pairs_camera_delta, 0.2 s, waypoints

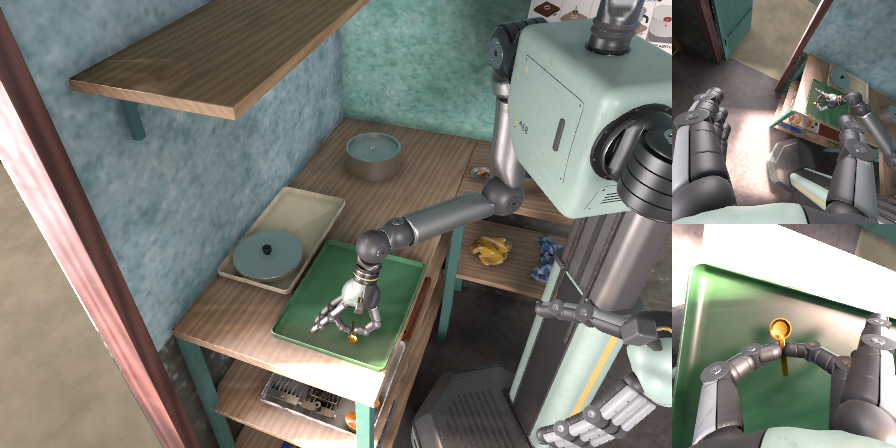R 39 267 1226, -20 92 33, -98 -20 -3, 1, tips 0 -12 129, 23 93 137, 0 7 130, -23 88 140. L 247 165 564, -69 32 65, 13 -83 54, 126, tips 0 76 145, 23 -74 147, 0 -74 147, -23 -74 147. Base. Camera 1026, -4 -76 -65

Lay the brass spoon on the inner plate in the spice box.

R: position x=+0 y=+0 z=+0 rotation rx=+0.2 ry=+0.1 rz=+0.7 grip=-1 thumb thumb_x=+0 thumb_y=+2 thumb_z=-2 index index_x=+0 index_y=+1 index_z=-1 middle middle_x=+0 middle_y=-4 middle_z=-3 ring ring_x=+0 ring_y=-1 ring_z=+0 | L: position x=+1 y=+0 z=+0 | base forward=+0 left=+0 turn_left=+0.0
